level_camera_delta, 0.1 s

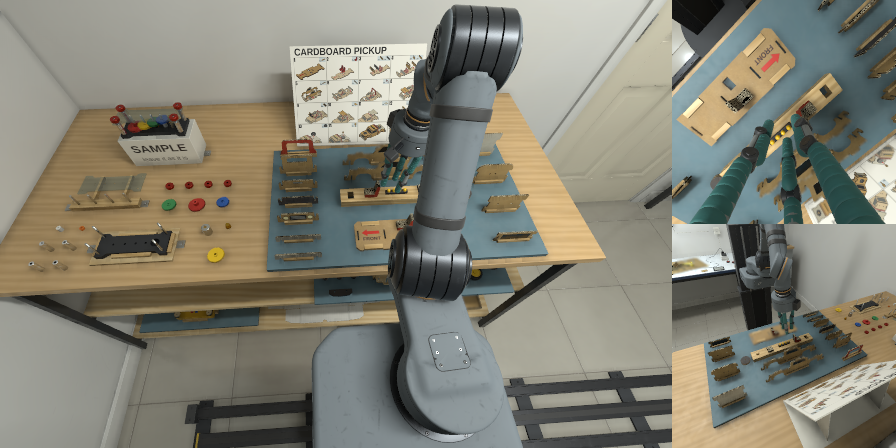R 154 652 559, -12 99 -1, -99 -12 -6, 32. Base. Camera 775, 0 84 54, 100 0 0

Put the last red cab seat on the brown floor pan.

R480507523501500500500
